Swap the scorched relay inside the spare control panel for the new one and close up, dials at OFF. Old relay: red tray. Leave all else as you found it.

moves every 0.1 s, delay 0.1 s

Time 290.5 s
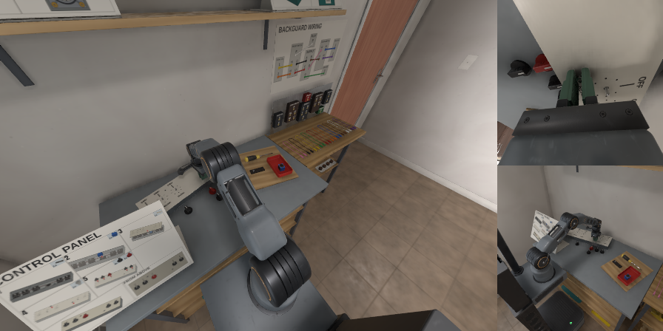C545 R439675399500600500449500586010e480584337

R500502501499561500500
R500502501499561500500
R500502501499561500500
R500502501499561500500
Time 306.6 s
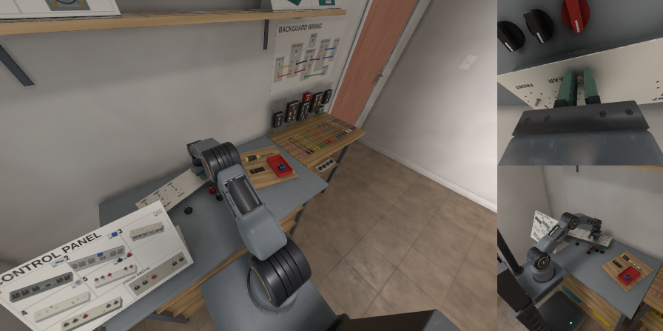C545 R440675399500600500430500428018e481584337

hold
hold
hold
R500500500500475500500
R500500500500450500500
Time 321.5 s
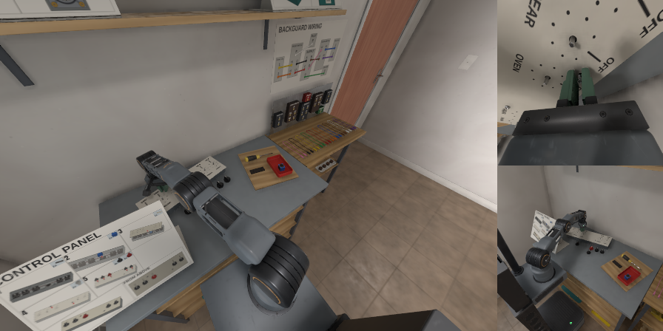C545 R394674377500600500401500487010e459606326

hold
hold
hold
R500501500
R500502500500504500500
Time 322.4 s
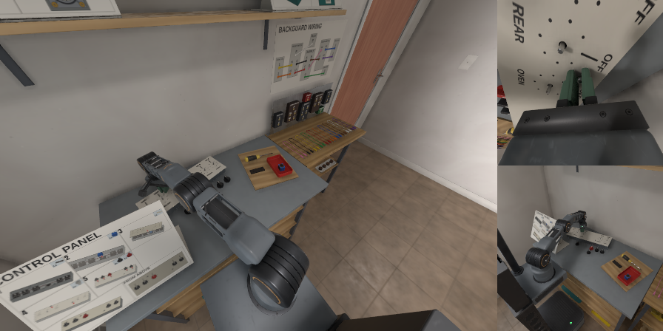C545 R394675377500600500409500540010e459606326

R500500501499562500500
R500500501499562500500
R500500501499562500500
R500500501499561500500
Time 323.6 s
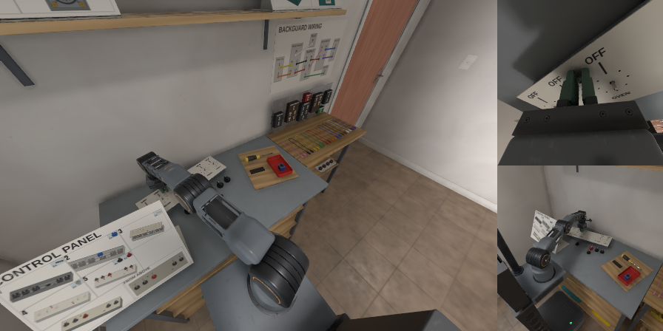C545 R394675377500600500598500518009e459607326

R501500501499561500500
R501500501499562500500
R500500501500562500500
R500500501500561500500
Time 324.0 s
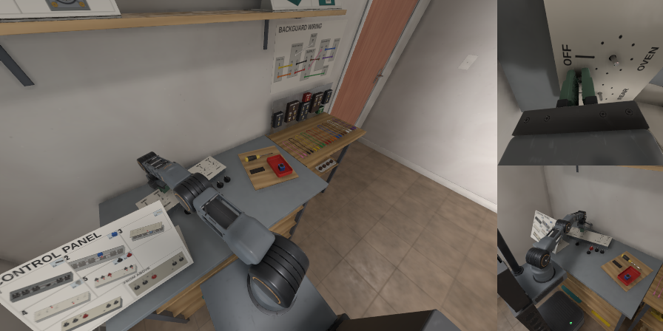C545 R394675377500600500577500436009e459607326

R500500501499561500500
R500500500499562500500
R500500500500562500500
R500499500500557500500
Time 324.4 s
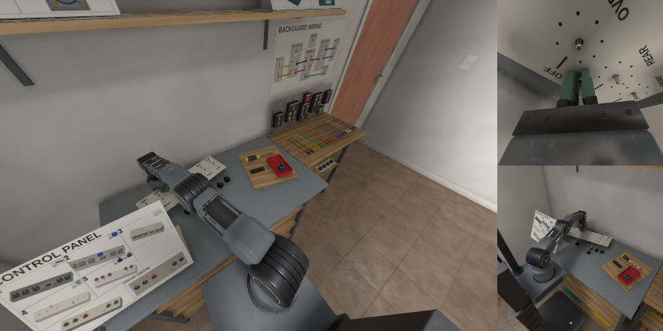C545 R394675377500600500499500400009e459606326

R500498501500537500500
R500497501500515500500
R500496501
hold
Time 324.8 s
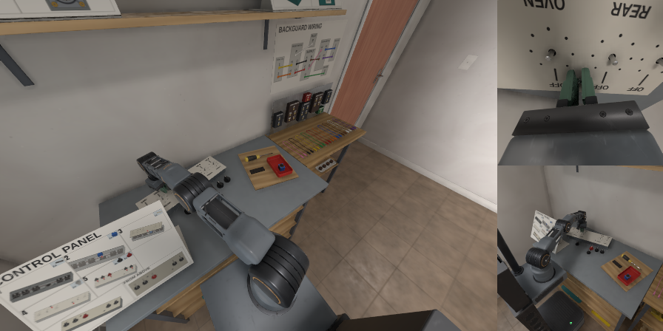C545 R394675377500600500456500410009e459606326

hold
R500496501500499501510
R500496501500499501508
hold
hold
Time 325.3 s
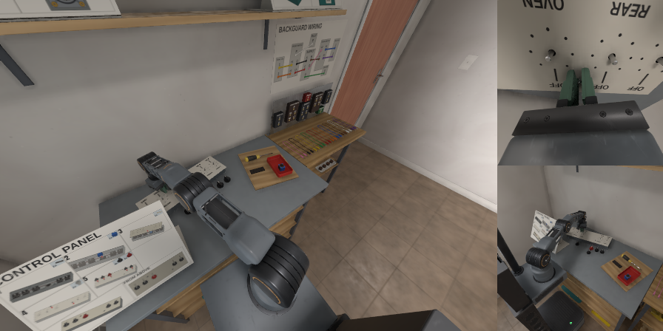C545 R394675377500600500456500410009e459606326

hold
hold
R500501499500487499500
R500500500501463499500
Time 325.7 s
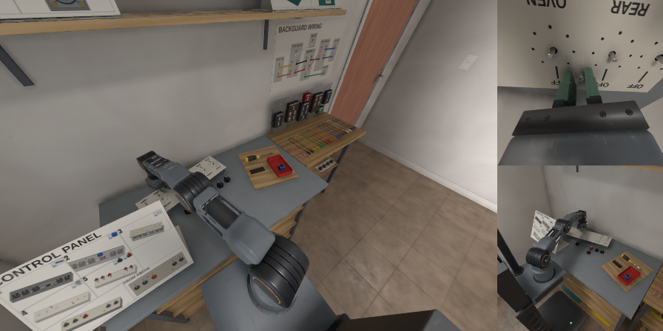C545 R394674377500600500458500409017e459606326

R500500500501445500500
R500500500500438500500
R500500500500437500500
R500500500500437500500
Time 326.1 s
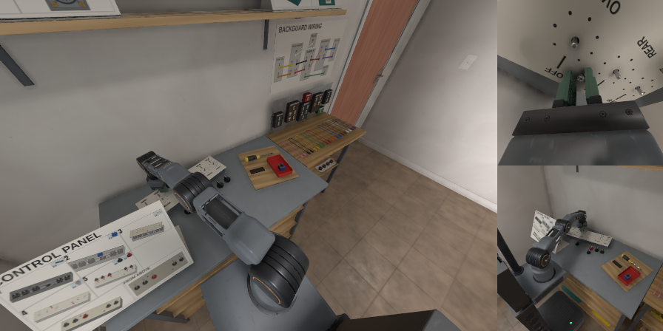C545 R394674377500600500533500406017e459606326

R500499500501437500500
R500500500501438500500
R500500500500438500500
R500501500500438500500
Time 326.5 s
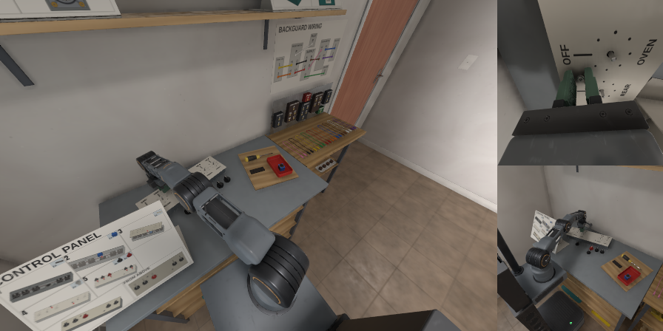C545 R394674377500600500594500467017e459606326

R500500500501437500500
R500499500501437500500
R500499500501437500500
R501500500500438500500
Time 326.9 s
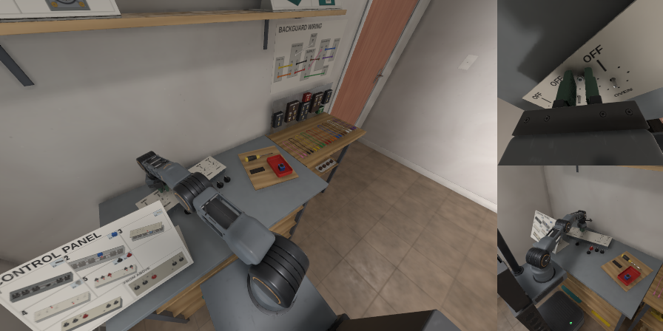C545 R394674377500600500578500562017e459606326

R501500500500438500500
R500500500501438500500
R500500500501437500500
R500500500501437500500
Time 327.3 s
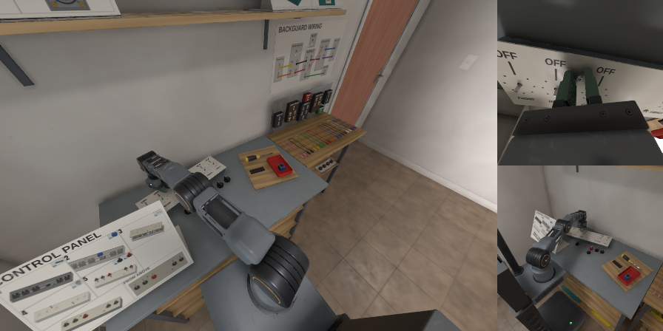C545 R394674377500600500501500600017e459606326

R500500500501437500500
R500500500501438500500
R500500500501438500500
R500500500501438500500
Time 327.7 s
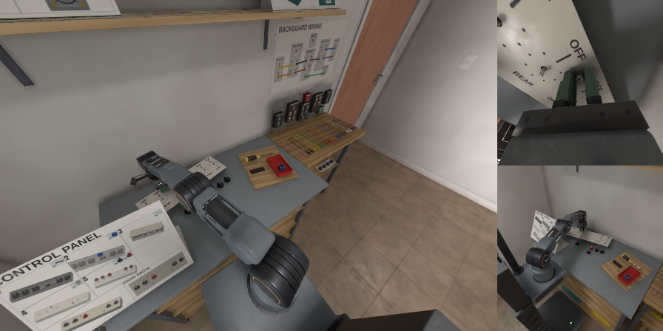C545 R394674377500600500422500563017e459606326

R500500500501437500500
R500500500501437500500
R500500500501438500500
R500500500501438500500
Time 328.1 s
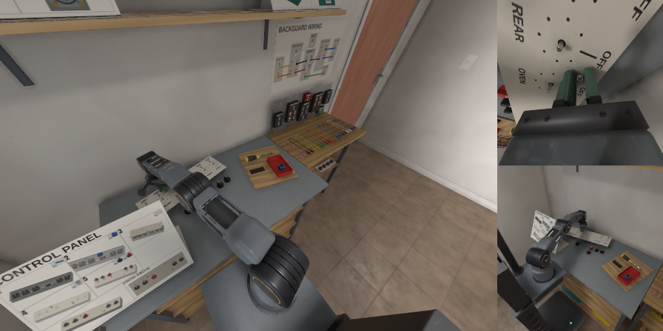C545 R394674377500600500401500489017e459606326

R500500500500451500483
R500500500500475500500
hold
hold
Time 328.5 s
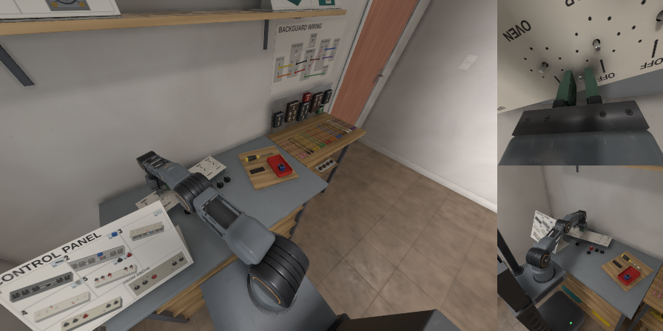C545 R394674377500600500421500438016e459606326

R500499500500500500500
hold
hold
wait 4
R501498500
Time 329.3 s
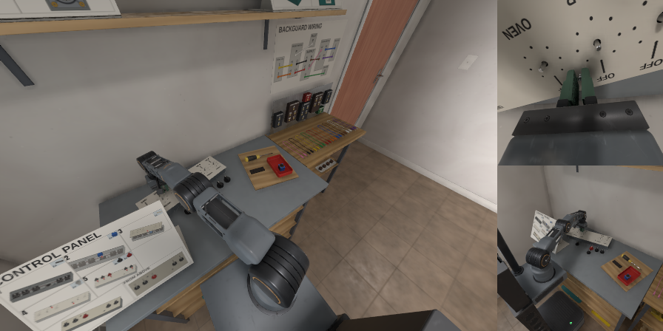C545 R394674377500600500421499438009e459606326

hold
hold
R501498500500525499500
R501499500500550499500
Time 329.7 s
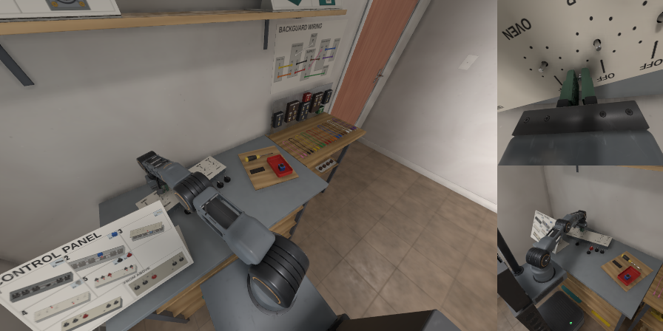C545 R394674377500600500414500448009e459606326

R501499500500561500500
R500499500499562500500
R500499500499562500500
R500499500499562500500
